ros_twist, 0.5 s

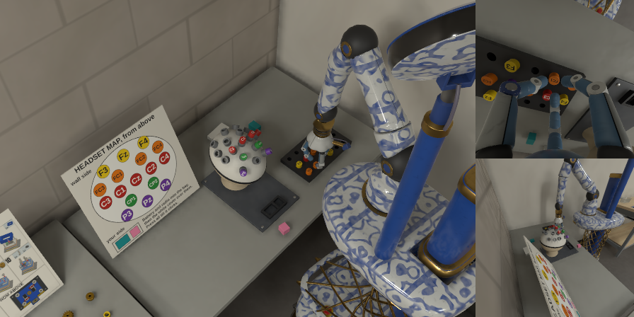R 374 -26 799, 0 0 -100, 3 100 0, 27, tips 0 -22 146, 18 10 146, -19 11 147. Base. Camera -400 913 2331, 49 -37 -79, -61 -79 -1

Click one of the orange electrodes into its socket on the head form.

twist: {linear: {x: 0.001, y: -0.002, z: -0.037}, angular: {x: 0.00, y: 0.00, z: 0.00}}
gripper: {position: 0.027}
thumb: {thumb_x: 0.000, thumb_y: 0.000, thumb_z: 0.000}
index: {index_x: 0.000, index_y: 0.000, index_z: 0.000}
middle: {middle_x: 0.000, middle_y: 0.000, middle_z: 0.000}
cmd_vel: {linear: {x: 0.000, y: 0.000}, angular: {z: 0.000}}
